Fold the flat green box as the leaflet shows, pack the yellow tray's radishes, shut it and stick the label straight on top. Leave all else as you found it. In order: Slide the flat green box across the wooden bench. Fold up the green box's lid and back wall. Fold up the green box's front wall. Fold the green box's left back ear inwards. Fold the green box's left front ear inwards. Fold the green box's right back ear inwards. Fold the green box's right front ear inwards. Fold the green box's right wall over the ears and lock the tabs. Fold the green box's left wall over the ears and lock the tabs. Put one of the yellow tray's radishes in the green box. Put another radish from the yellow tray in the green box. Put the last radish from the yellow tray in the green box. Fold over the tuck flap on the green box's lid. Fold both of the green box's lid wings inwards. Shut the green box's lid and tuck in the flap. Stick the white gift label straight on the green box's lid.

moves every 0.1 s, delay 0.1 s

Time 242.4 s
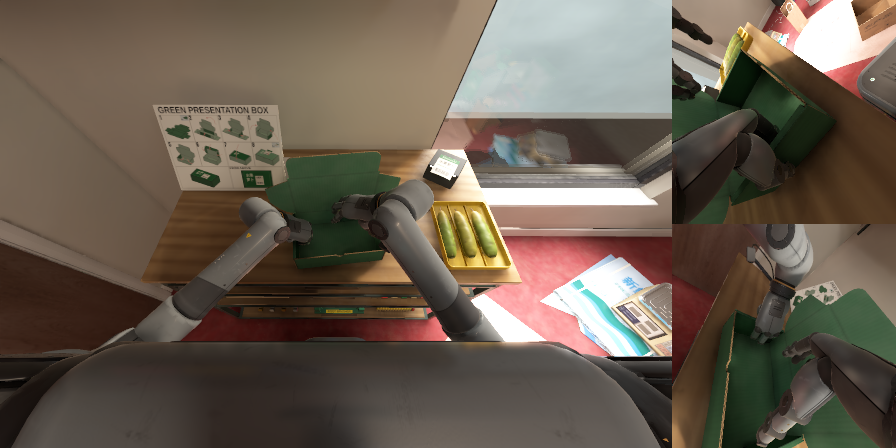C558 R511635334507598516411499546096t516487622i529606624m506607625r482604621e572619246 L465665337479594527402479496004t516467623i524445623m506447622r486457555e407612252 E500558

Rt500511502i499489501m500488500r501489500 L500502500500503499500e501501500
R500500501t500511501i499488500m500488500r501489500 L500502500499505500500
Rt500511500i499488500m500488500r501489500 L500502500499506500500
Rt500510500i499489500m500488500r501489500 L500502500500506500500
Rt500510500i499490500m500489500r500496500 L500502500500505500500
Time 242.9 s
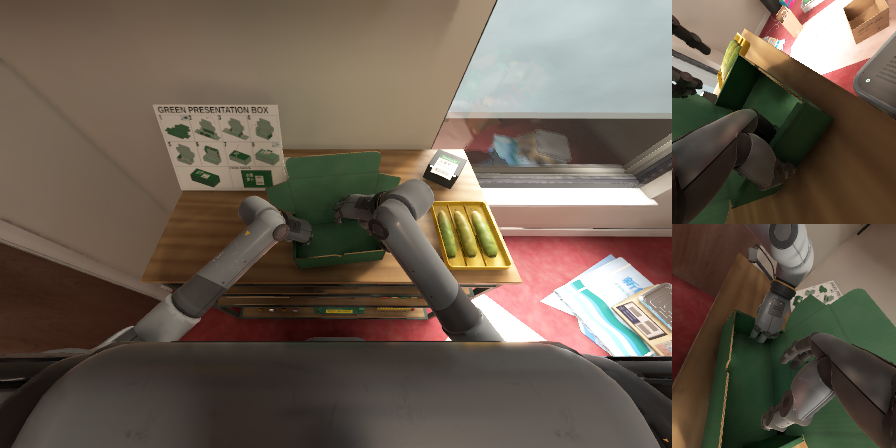C558 R512634334507598516411499546067t517504624i527587625m506588625r484586621e572619246 L465665337482594528402480503004t516467623i524444623m506447621r486457555e406612253 E500558

Rt500509500i500495500m500495500r500495500 L500502500500504500500
Rt500502500i500497500m500496500 Lt500477491i499511496
Rt500502500i500499500
Rt500499500m500499500
Rt501506499i500496499m500498499
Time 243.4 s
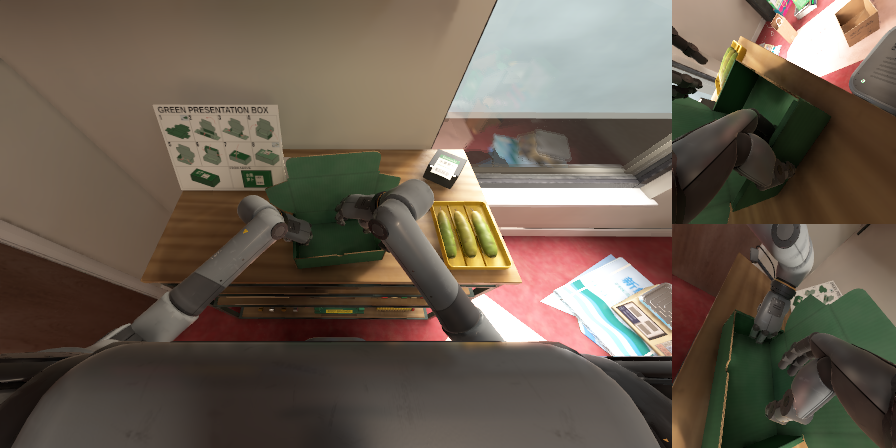C558 R511634334507598516411499546050t517513624i526579625m506579624r485579621e572619246 L465665337483594529402480507004t516466623i524444623m506447621r486456556e406611254 E500558

Rt500501500i500499500m500499500
Rt500505500i500497500m500498500 L500500500500500500500
Rt501513499i500494500m500497500
Rt501522496i499489498m500494499
Rt501521495i499490498
Rt501513496 L500500500500500500500
Rt501505499
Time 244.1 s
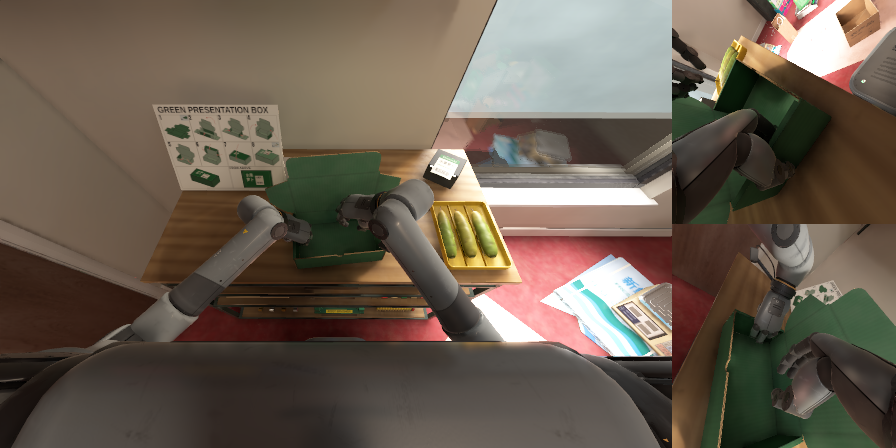C558 R511634334507598516411499546018t518536620i525567623m506573624r485579621e572619246 L465665337483594529402480507004t516466623i524444623m506447622r486456556e406611253 E500558

hold
Rt500499500
R501500501t498482504i501508502m500501501r500495500 Lt499484495i499508497m500504498
R505501503t498476504i501513502m500507501r500500499 L500501500500501500500t500495499i500502499m500501499
R512501506t499480503r500501500 L500502500500502500500t500501500i500499500m500499500
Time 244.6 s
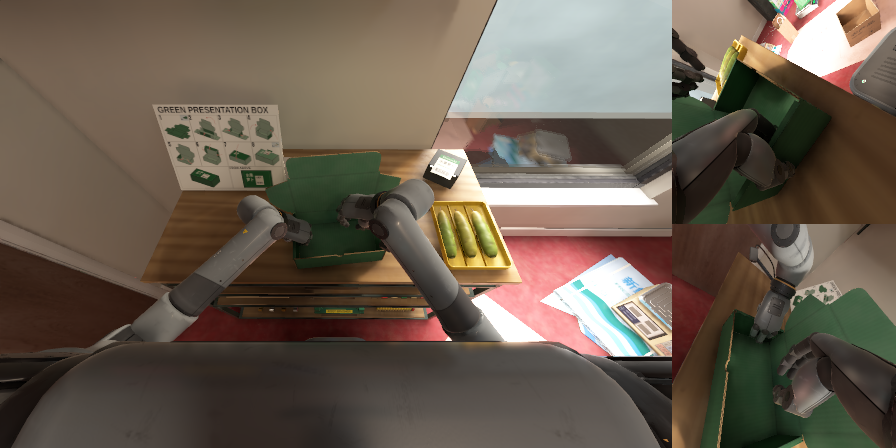C558 R512634334507598516411499546025t517530622i526570624m506573624r485577621e572619246 L465665337483594529402480506005t516467623i524444623m506447622r486457556e406611253 E500558

R522502508499498500500 Lt500501500i500498500m500498500
R531504510498496500500r500501500 Lt500501499i500498500m500498500
R541506510498495500500 L499500500t500502499i500498500m500497500
R548507509498494500500e520492498 L499496499499499500500t500506499i501493500m500492501r500501502
R551507507498493501500e520492498 L499488499t500512500i501485501m500485502r500501504
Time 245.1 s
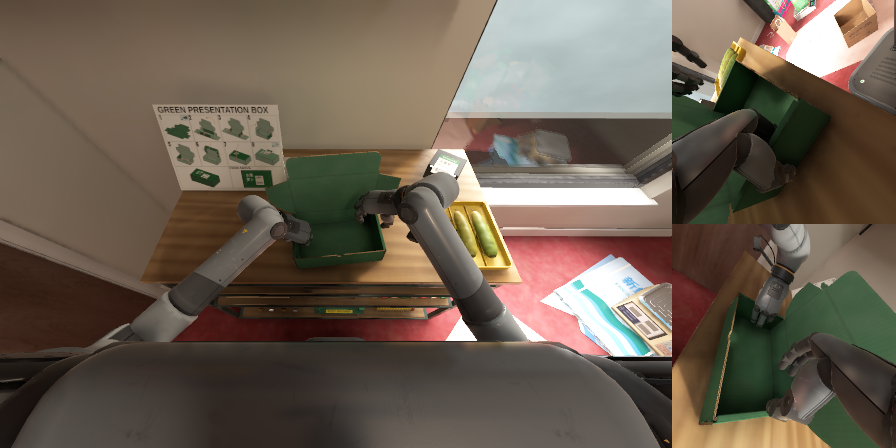C558 R531637338506599514408500539048t517515623i526578625m506579624r485579621e581616246 L465665337483594528402480508013t516471623i525439624m506443622r486457556e405611253 E500558

R551507506497493501500e521491501 L499480499t500510501i501488501m500485503r500501505
R552508506497493500500e520489503 L499472500t500506501r500501505
R552508507497493500500e518488505 L499467500500499499500i500498500m500495501r500501505
R551508507497493500500e517488507 L497468499500498497500t501500500r500501505
R551507507497493500500e516489510 L493472497499497495500i500499500r500501504
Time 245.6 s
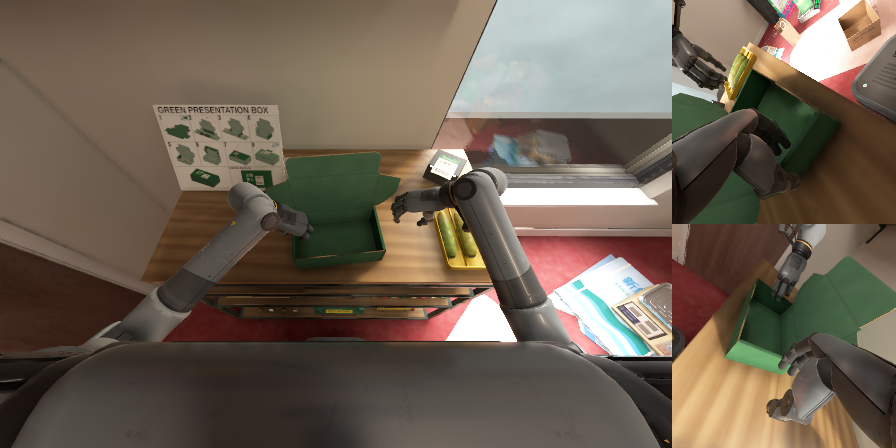C558 R559641342502600509403500526048t517515623i526578625m506579624r485579621e591610248 L464650337485595528402482506036t516480624i526427624m506427625r487459564e403609254 E500558

R551507506497493500500 L487477495498495492500
R551507506497493499500 L483482494497493490500
R551508506497493499500 L480487493497491487500
R551508507497493500500 L478490493497490486500
R551509507497493500500 L477492492496489485500
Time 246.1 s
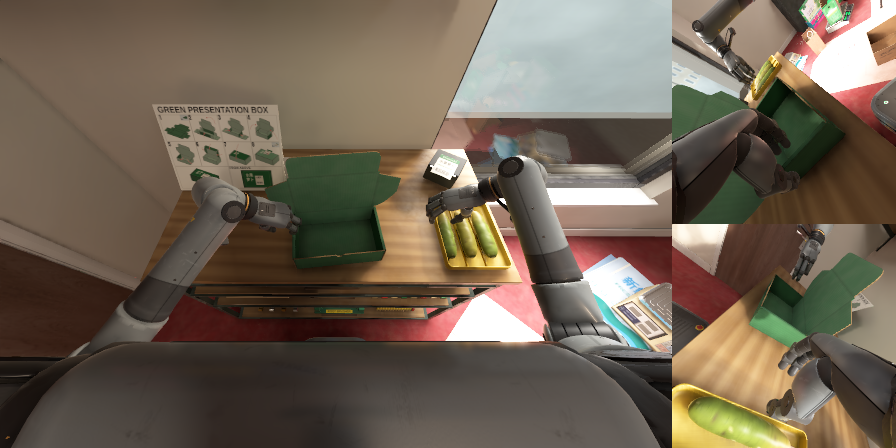C558 R587644345501600504401500513048t517515623i526578625m506579624r485579621e599602256 L455640333501597523400503492036t517480623i526427624m506427625r487459567e399608244 E500558

R549509506498493500500 L477491492496489485500
R543508505498494500500 L477491492496490485500
R535506504498495499500 L477491492497490485500e506502476
R525504503498497499500 L477492491497490486500e508503477
R516503502499498499500 L478493491496490486500
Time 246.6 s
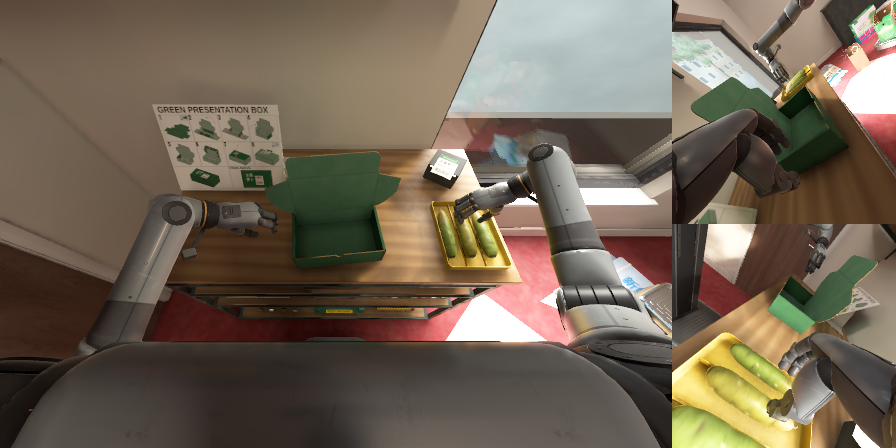C558 R608647347499600500400499503048t517515623i526578625m506579624r485579621e602594268 L444635329524595519408529472037t517480623i526427624m506427625r487459567e400609230 E500558

R507502501 L481493493496491487500
L484494494497493489500
L489496496498495493500
L493498497499497496500
L497499499500498498500
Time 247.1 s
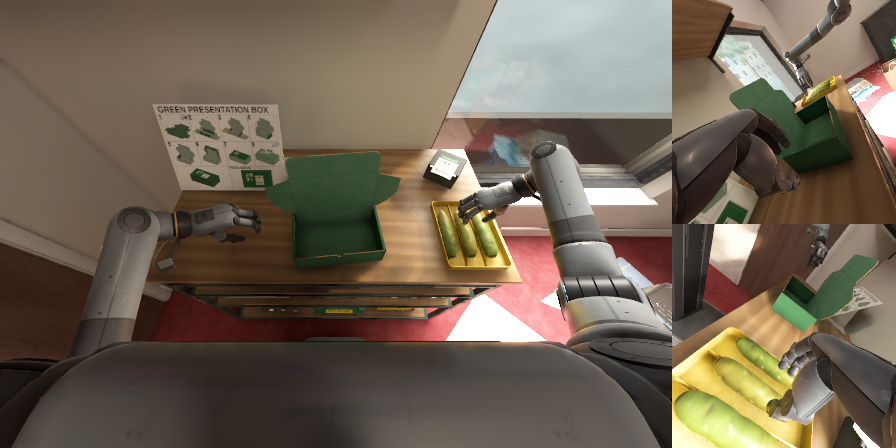C558 R610648347500600500400500502048t517515623i526578625m506579624r485579621e602593269 L437632326538591518419542459037t517480623i526427624m506427625r487459567e403609224 E500558

L499500500
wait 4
L500499499
L500498498
hold
hold
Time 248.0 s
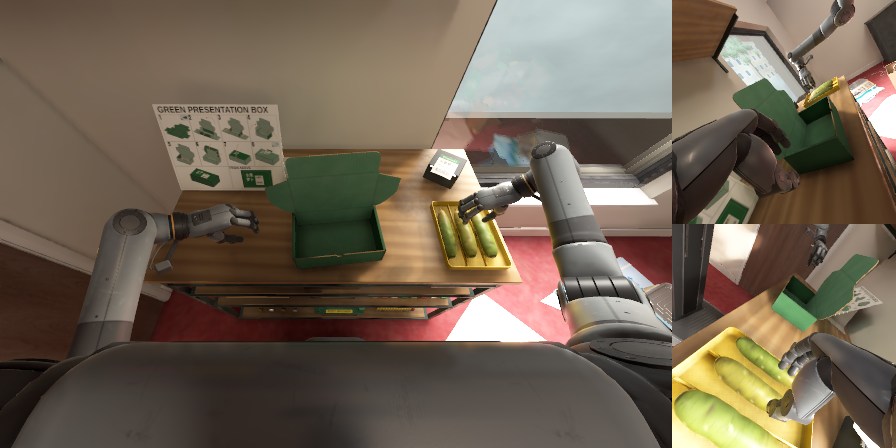C558 R610648347500600500400500502048t517515623i526578625m506579624r485579621e602593269 L436632325538590519419543459037t517480623i526427624m506427625r487459567e403609223 E500558

hold
R500510500
R499520500
R499527500
R499528500
